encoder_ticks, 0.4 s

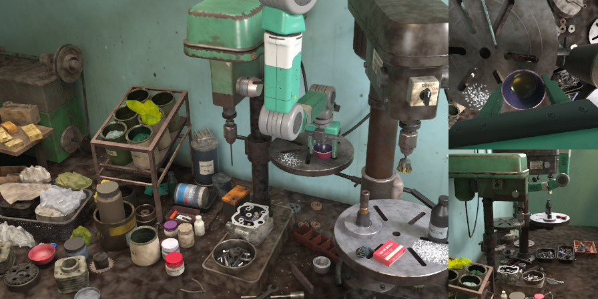R joints 13 -7 -24 90 -3 -76 -2, 358 93 491, 13 2 -99, 23 -97 1, 70. Torso joints 71. Base. Camera -1134 -771 1479, 65 58 -49, 64 -77 -5
2194,1973,1770,3070,2014,1183,2030,70,71,0,0,2048

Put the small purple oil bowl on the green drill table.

2184,2006,1755,3007,2023,1220,2067,64,71,0,0,2048
